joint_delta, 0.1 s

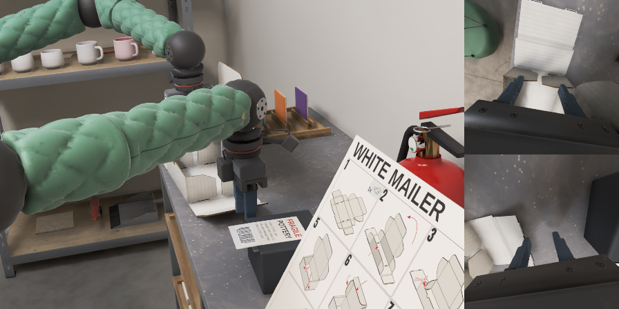R joints 101 53 -103 102 98 -82 41, 785 -300 839, -1 6 -100, 12 -99 -6, 44. L joints 104 33 -103 106 -81 82 -14, 743 52 873, 1 0 -100, 100 9 1, 70. Torso joints 495. Base. Camera 602 -1272 1331, 16 92 -36, 98 -19 -7

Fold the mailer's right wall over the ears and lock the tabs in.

R487512520490560538471501 L496500498499500498498501 B500500500
